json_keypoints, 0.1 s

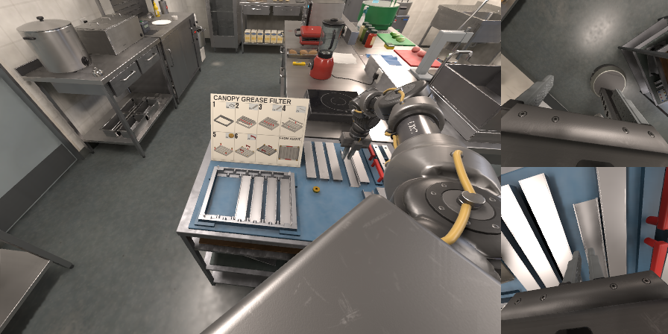R 387 -773 60, 0 0 -100, -66 -75 0, 14. L 418 475 325, 0 0 -100, 0 -100 0, 110. Base. Head -35 48. Camera 115 -46 699, 55 -38 -74, -57 -82 0
{"right": {"points": [387.8, -773.1, 180.0, 398.5, -759.8, 60.0, 376.1, -785.5, 60.0]}, "left": {"points": [418.0, 475.0, 445.2, 417.8, 410.0, 325.2, 418.3, 540.0, 325.1]}, "base": [0.0, 0.0, 0.000], "head": [-0.611, 0.837]}

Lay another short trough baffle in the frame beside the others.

{"right": {"points": [387.6, -772.7, 180.4, 398.3, -759.8, 60.3, 375.8, -785.4, 60.4]}, "left": {"points": [417.5, 475.2, 445.5, 417.5, 410.2, 325.5, 418.0, 540.2, 325.4]}}
